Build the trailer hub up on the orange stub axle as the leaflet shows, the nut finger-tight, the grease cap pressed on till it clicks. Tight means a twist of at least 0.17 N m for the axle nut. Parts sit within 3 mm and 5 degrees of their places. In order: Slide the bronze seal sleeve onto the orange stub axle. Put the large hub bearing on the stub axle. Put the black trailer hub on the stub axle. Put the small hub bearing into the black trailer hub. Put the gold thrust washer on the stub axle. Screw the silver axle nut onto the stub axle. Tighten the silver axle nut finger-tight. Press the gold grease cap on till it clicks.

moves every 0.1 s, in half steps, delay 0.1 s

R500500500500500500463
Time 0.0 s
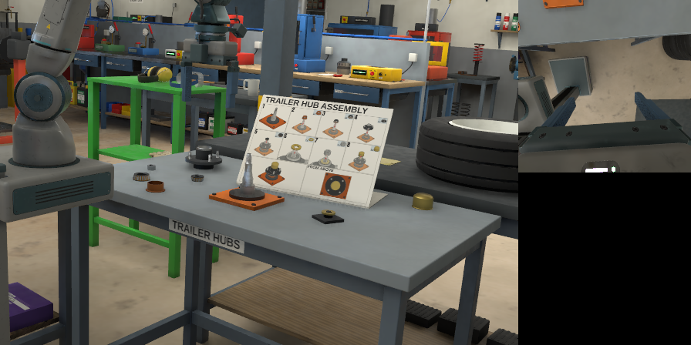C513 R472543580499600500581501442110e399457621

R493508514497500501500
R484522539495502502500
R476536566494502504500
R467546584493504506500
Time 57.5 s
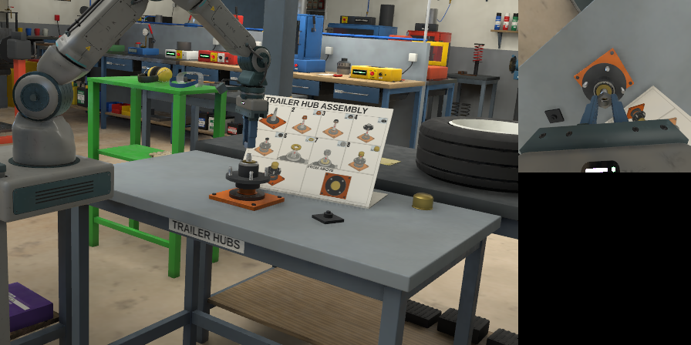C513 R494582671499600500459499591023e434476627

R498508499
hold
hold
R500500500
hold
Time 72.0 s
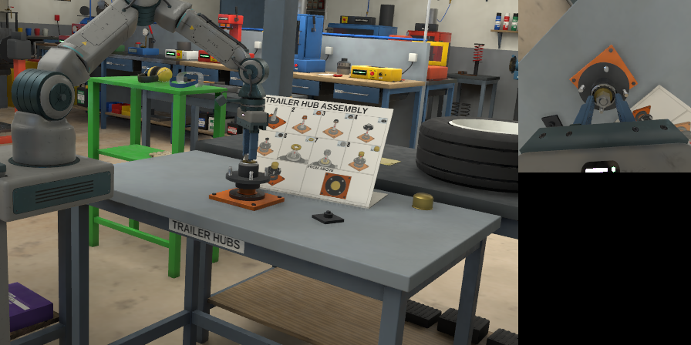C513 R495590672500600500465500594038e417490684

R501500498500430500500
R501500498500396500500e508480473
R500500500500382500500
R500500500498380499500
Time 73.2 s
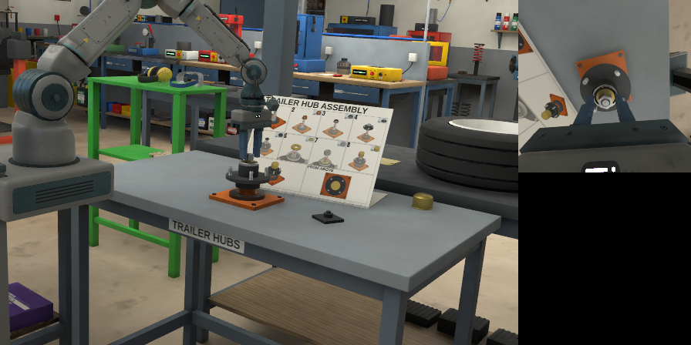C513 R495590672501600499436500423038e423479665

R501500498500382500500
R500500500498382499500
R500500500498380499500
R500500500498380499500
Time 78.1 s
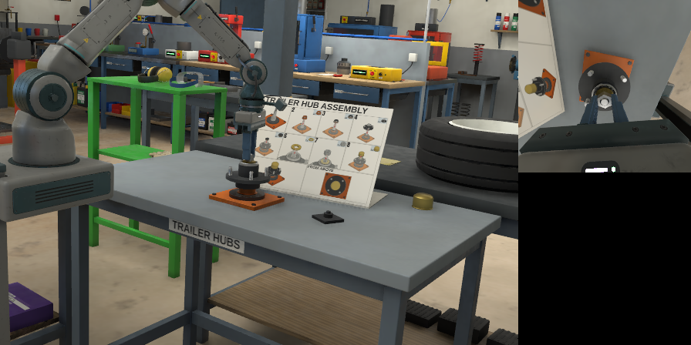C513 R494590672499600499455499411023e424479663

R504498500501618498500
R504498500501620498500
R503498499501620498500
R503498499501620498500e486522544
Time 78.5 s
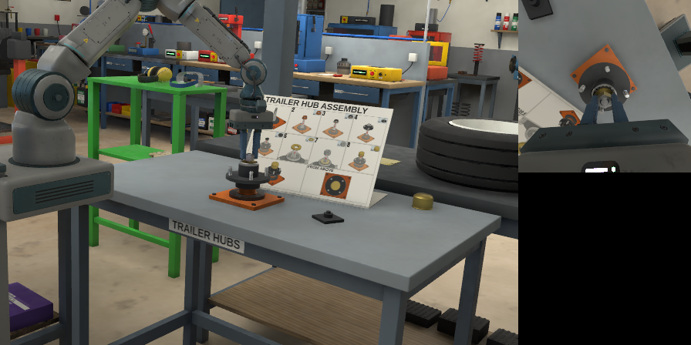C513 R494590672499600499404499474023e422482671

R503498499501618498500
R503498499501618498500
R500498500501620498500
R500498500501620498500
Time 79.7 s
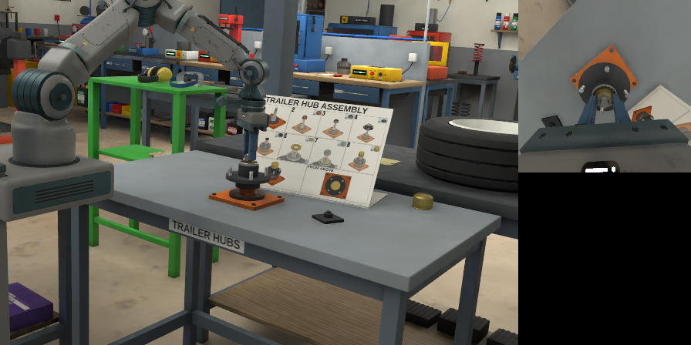C513 R495590672499600500465500594038e418491685

hold
R499500497500492500500
R499500497500452500500
R501500498500410500500
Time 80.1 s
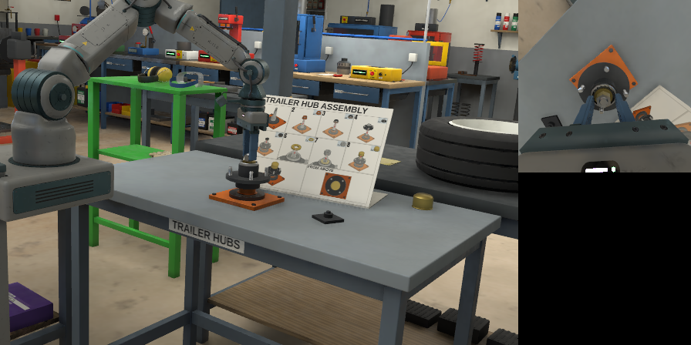C513 R495590672499600500463500593038e418490685

R502500501500386500500
R500500500498382499500
R500500500499380497500
R500500500500380500500
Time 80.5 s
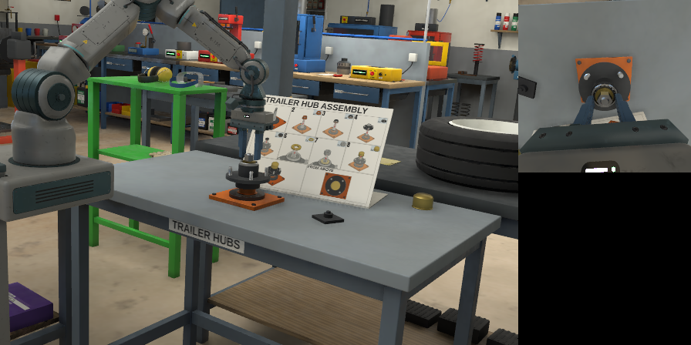C513 R495590672500600499412500547038e419486678

R500498500500382500500
R500500500500382500500
R501500498498380499500
R501500498498380499500
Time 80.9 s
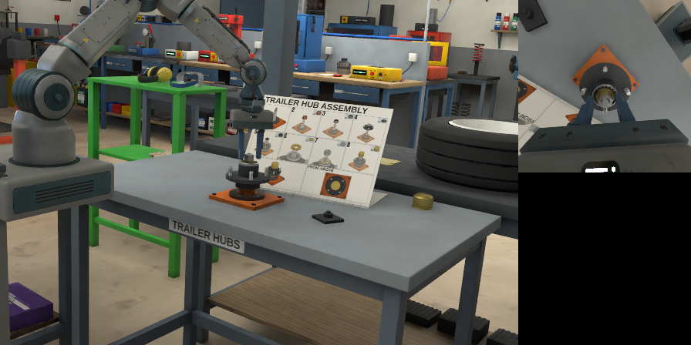C513 R495590672500600500406500466038e422481670

R500500500500382500500e509488467
R500498500500382500500
R500500500498380499500
R500500500498380499500
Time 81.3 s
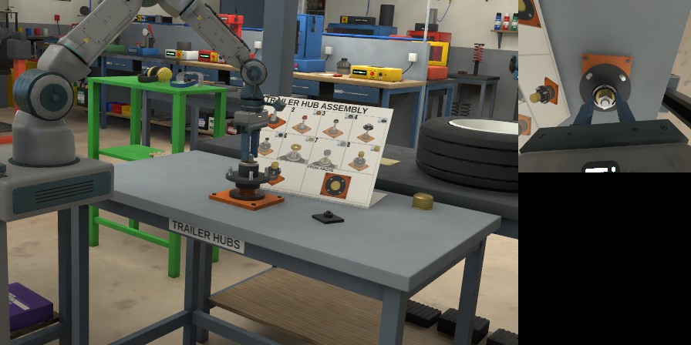C513 R495590672501600500462500407038e424478663

R498500499499382502500
R501498498499382502500
R501500498498380499500
R500500500498380499500
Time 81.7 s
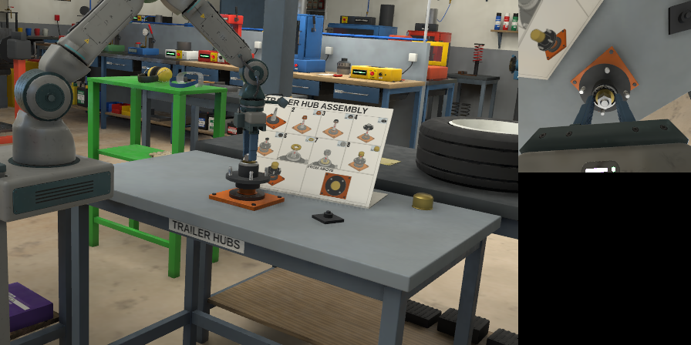C513 R495590671500600500544500410038e427477655

R499500502500382500500
R500500500500382500500
R501500498500380500500
R498500499498380499500
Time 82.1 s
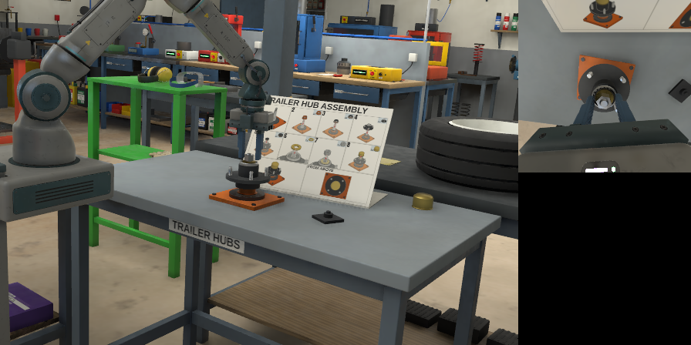C513 R495590672500600501596500472038e430476648

R500500500498382499500
R500500500500382500500
R500500500500382500500
R501500498500380500500
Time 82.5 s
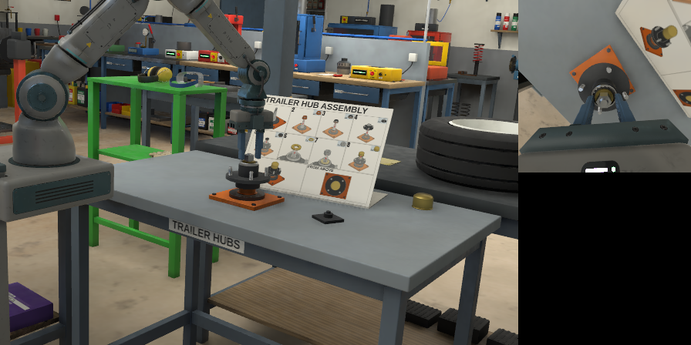C513 R495590672500600500585500553038e433477640

R500500500498380499500
R500500500498382499500
R498502499497382501500
R499500497499388502500
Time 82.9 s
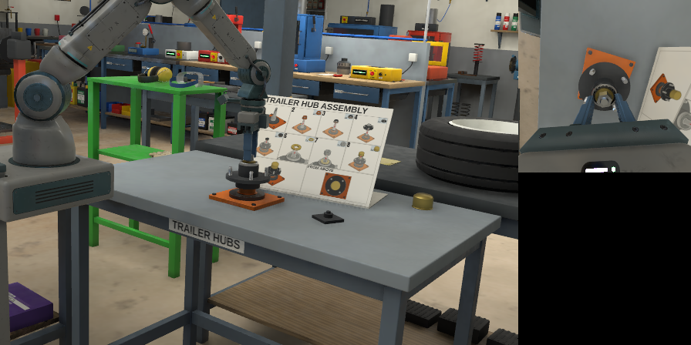C513 R495590672500600500517500599038e436478633

R501500498500426500500
R500500500
hold
R499500502500500500462
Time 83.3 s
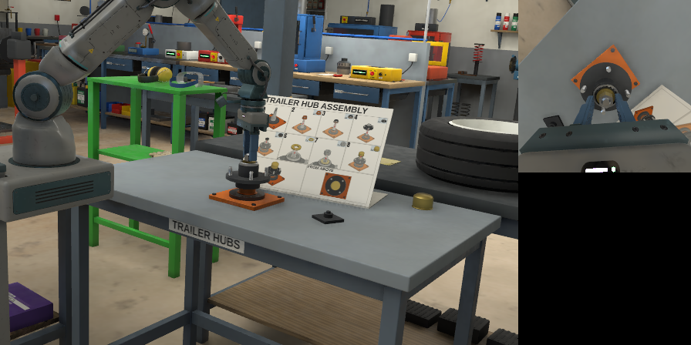C513 R495590671500600500464500593038e438479628

hold
hold
hold
R501500498500508500500
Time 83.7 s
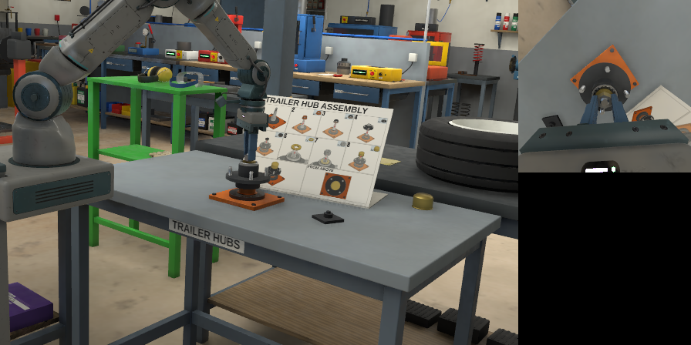C513 R494590672500600500464500593023e438479629

R501500498500548500500
R501500498500590500500
R501500498502614501500
R500500500502620501500
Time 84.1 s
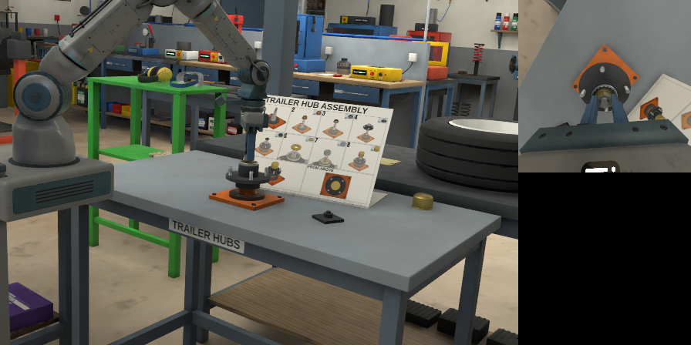C513 R494590672500600500494500600023e437479631

R500500500502620501500
R500498500500620500500
R502498501500620500500
R502498501501620498500
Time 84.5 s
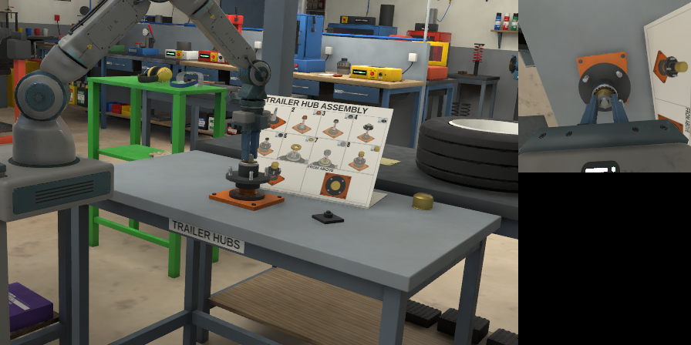C513 R494590671499600500570500571023e434477638

R502498501501618498500
R502498501501618498500
R504498502501620498500
R504498502503620499500
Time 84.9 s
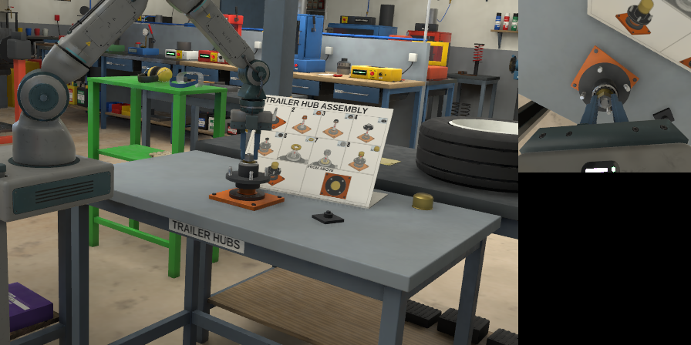C513 R494590671500600500600500496023e431476645

R504498502503620499500
R504498502501618498500e484504543
R504498502501618498500
R504498502501620498500
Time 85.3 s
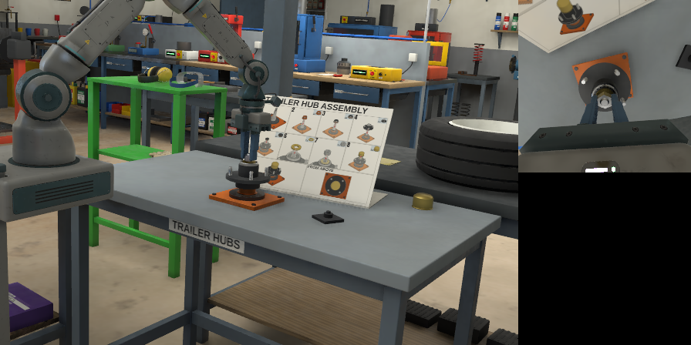C513 R494590671500600500563500423023e428476653

R504498502501620498500
R504498502501620498500
R504498500501618498500
R504498500501618498500
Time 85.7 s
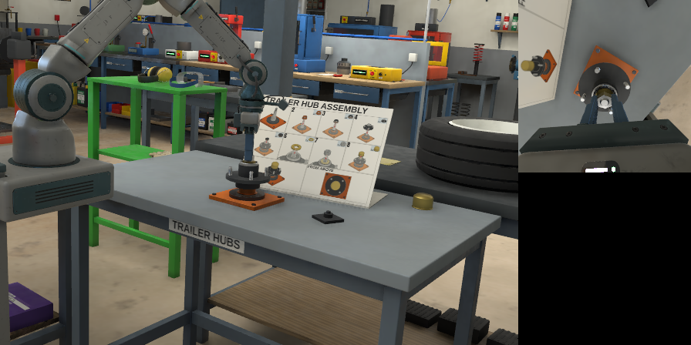C513 R494590671500600500485500401023e425478661

R504498500501620498500
R504498500501620498500
R504498500501620498500
R504498500501618498500
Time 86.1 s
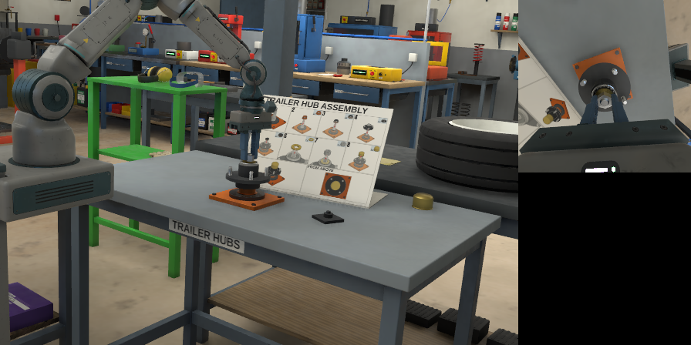C513 R494591672500600499416499445023e422481668

R502498501501618498500
R502498501501620498500
R502498501501620498500
R502498501501620498500e488528543
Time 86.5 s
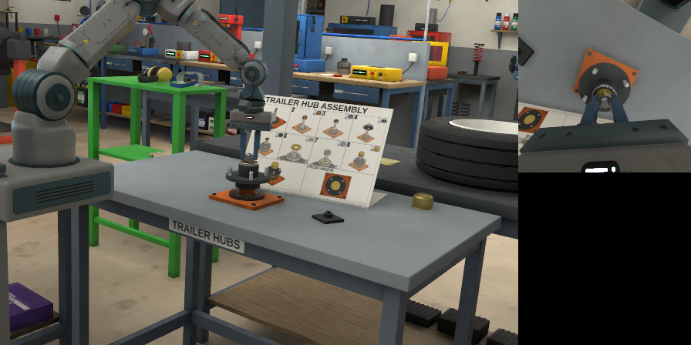C513 R494591671499600499403499525023e420485676

R502498501501618498500
R500498500500612500500
R500498500500572500500
R499498502500530500500
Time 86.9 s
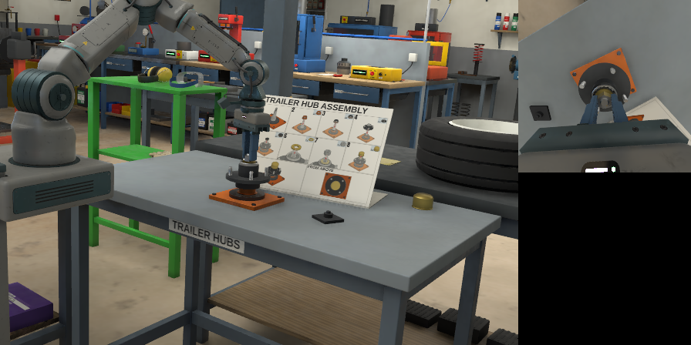C513 R495591671499600500453500588023e418490684

hold
hold
R499498502500500500515
hold
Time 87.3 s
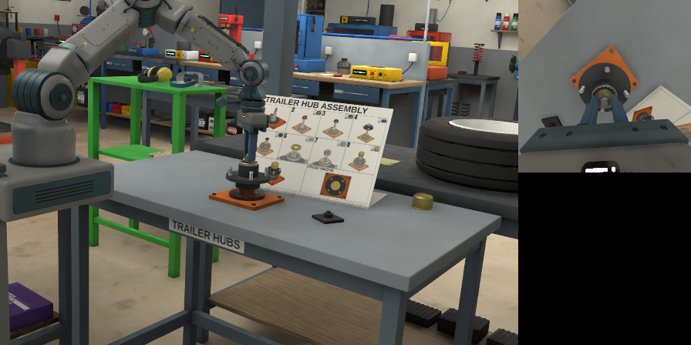C513 R495591671499600500465500594023e418491685

R499498502500498500500
hold
R501502498500492500500
R501502498500454500500
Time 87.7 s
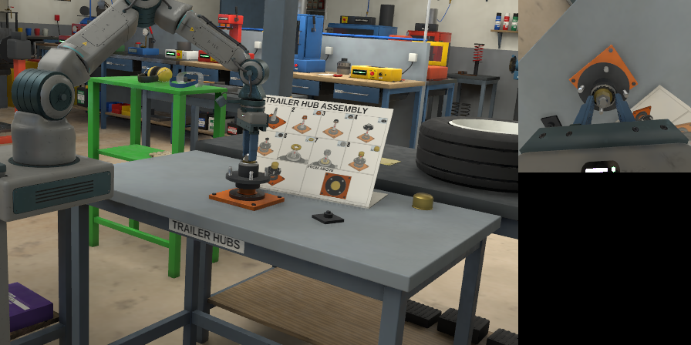C513 R495590672499600500465500594038e417491685

R501500498500410500500
R499498497500386500500
R498498499498380499500
R500500500498380499500
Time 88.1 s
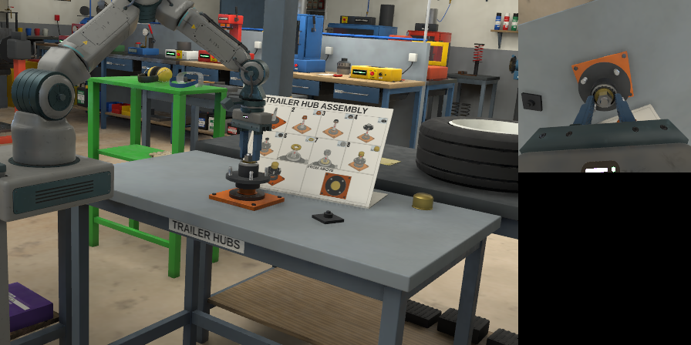C513 R495590671499600500423500564038e419487680

R500500500500380500500
R501500498500382500500
R500500500500382500500
R500500500500382500500
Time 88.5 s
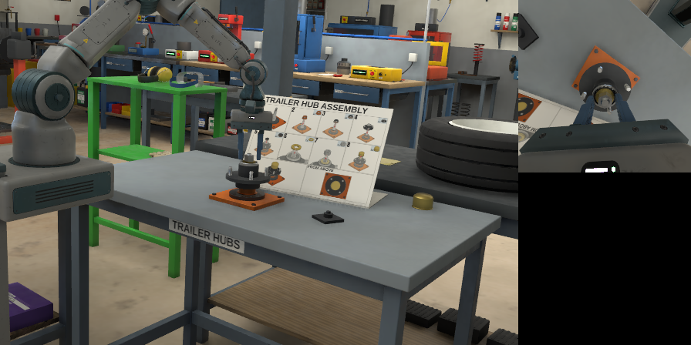C513 R495591671500600500401500486038e421482672

R500500500500380500500
R501498498498380499500
R500498500498380499500
R500500500500382500500
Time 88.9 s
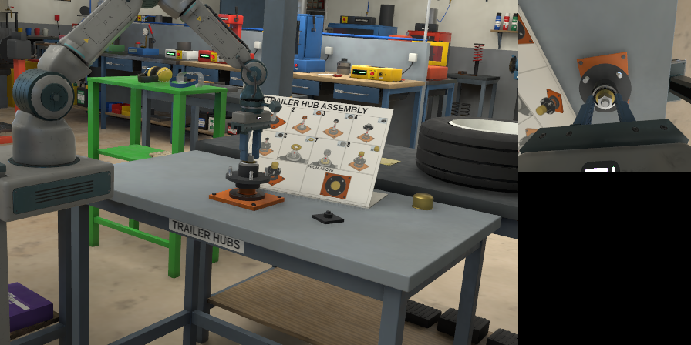C513 R495591671500600500444500417038e424479664

R500500500500382500500
R500500500500382500500e510494469
R500500500498380499500
R500500500498380499500
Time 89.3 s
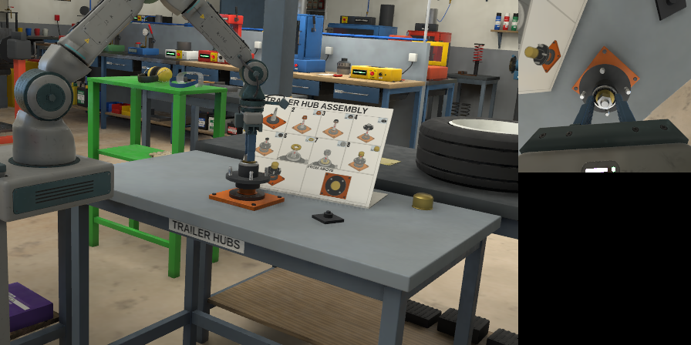C513 R495590672500600500524500403038e426477657

R501500498498382499500
R501500498500382500500
R500500500499380502500
R500498500498380499500
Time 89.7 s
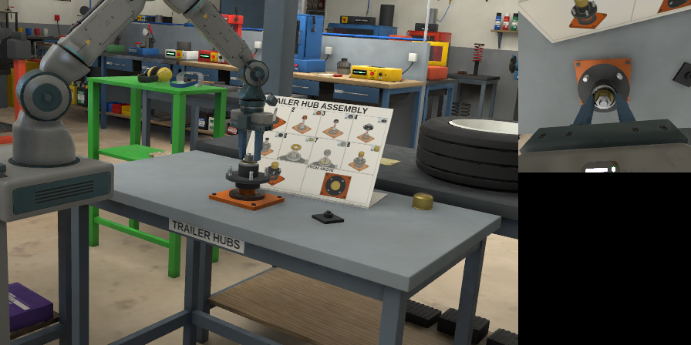C513 R495591671500600500588500453038e429476650

R498500499498382499500
R498500499500382500500
R500500500499380502500
R500500500500380500500
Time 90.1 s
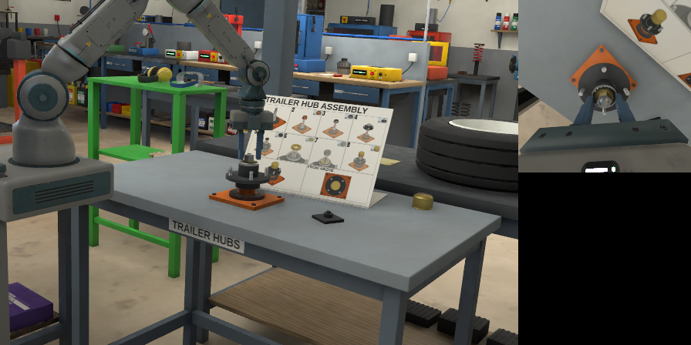C513 R494590672500600500594500534038e432476642

R500500500500382500500
R498502499498382499500
R500502500498382499500
R500500500500380500500
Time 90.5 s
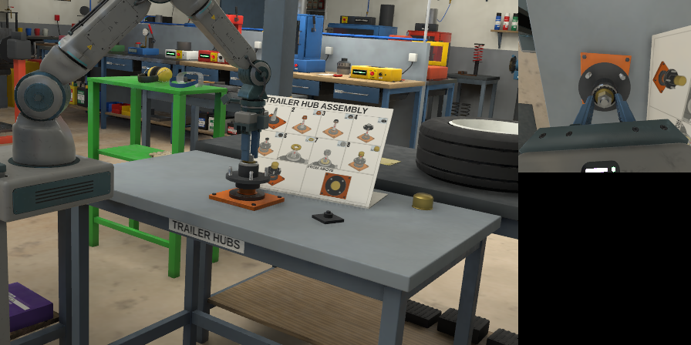C513 R495590671500600500538500593038e435478635

R501498498500388500500
R501500498500428500500
R499502502500470500500
R499500502
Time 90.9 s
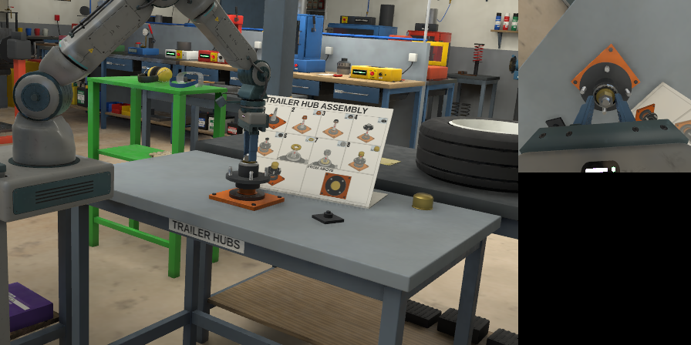C513 R495590671500600500467500594038e438479629

R500500500500500500462
hold
R500500500
hold
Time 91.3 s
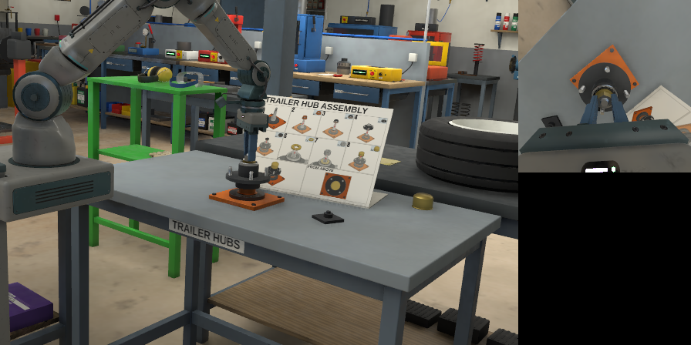C513 R494590672500600500464500593023e438480629

R501500498500508500500
R501500498500548500500
R501500498500590500500
R501500498500614500500
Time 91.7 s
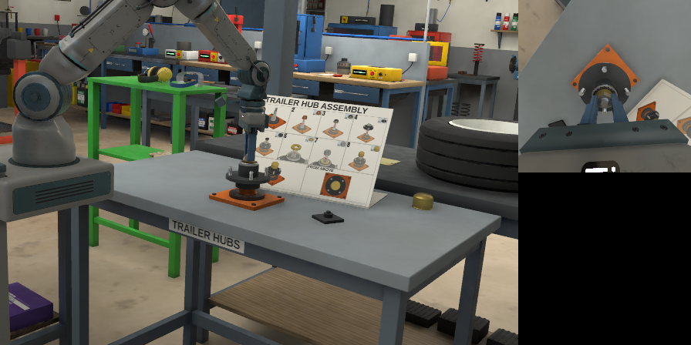C513 R494590672500600500484500599023e438479630

R500500500502620501500
R500500500502620501500
R500500500500620500500
R502498501500618500500
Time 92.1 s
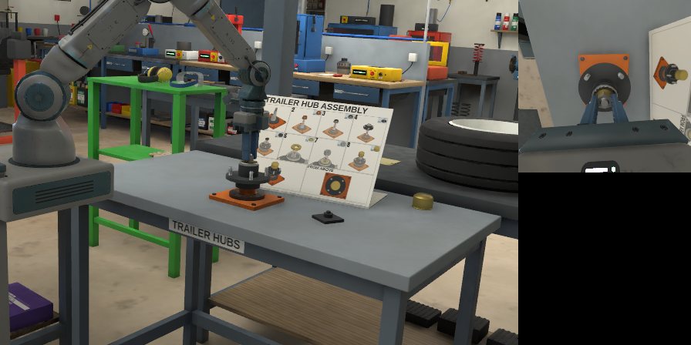C513 R494591671499600500562500578023e435477636

R502498501500618500500
R502498501501618498500
R502498501501620498500
R504498502501620498500
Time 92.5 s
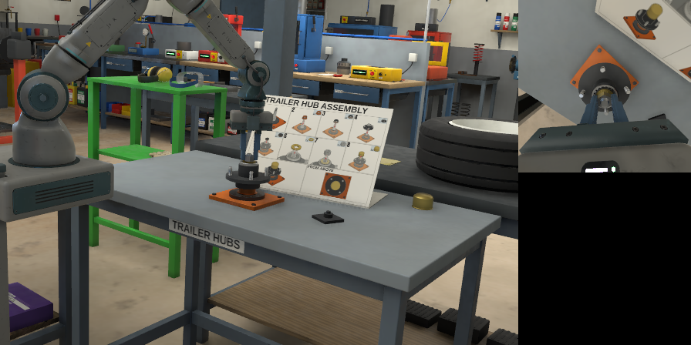C513 R494591671500600500600500506023e432476644

R504498502501620498500
R504498502501618498500
R504498502503618499500
R504498502503618499500
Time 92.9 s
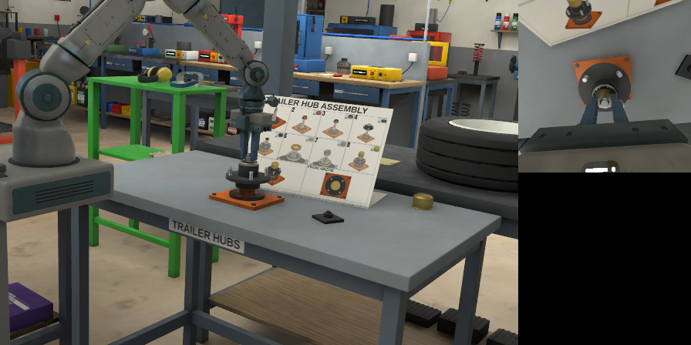C513 R494591671500600500572500430023e429476651

R504498502501620498500e484506543
R505498503501620498500
R505498503501620498500
R504498502501618498500
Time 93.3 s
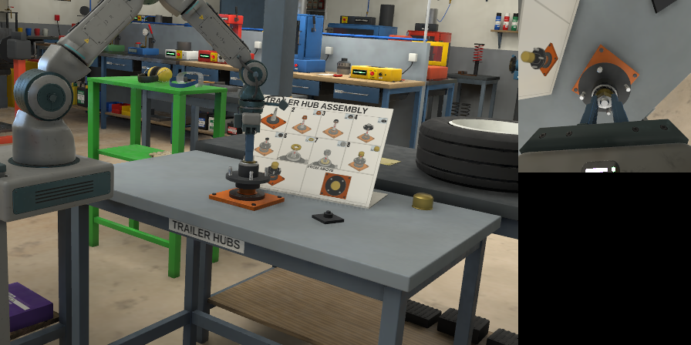C513 R494591671500600500496500400023e426478659

R504498500501618498500
R504498500501618498500
R504498500501620498500
R504498500501620498500
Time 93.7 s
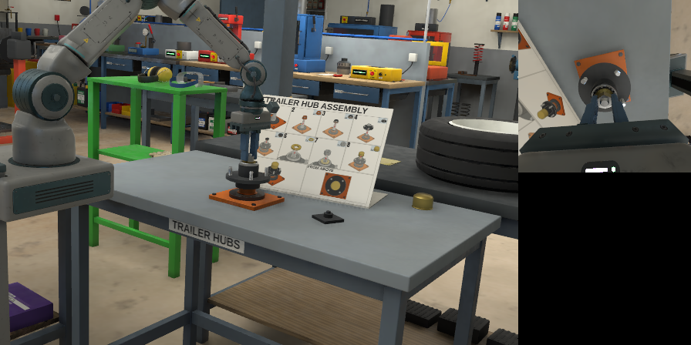C513 R494591672500600499423499436023e423480666

R504498500501618498500
R502498501501618498500
R502498501501618498500
R502498501501620498500e486526544
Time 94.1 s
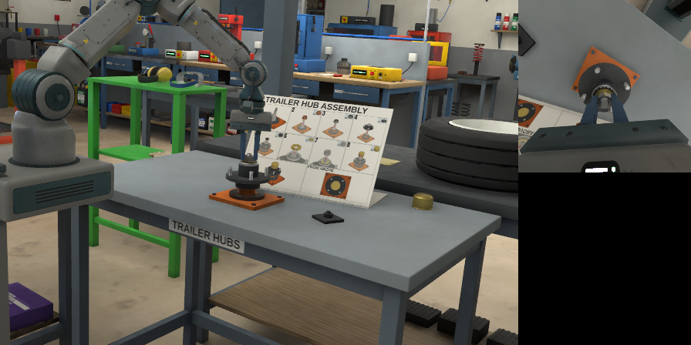C513 R494591671499600499401499514023e421484674

R502498501501614498500
R502498501500592500500
R500498500500566500500
R500498500500546500500
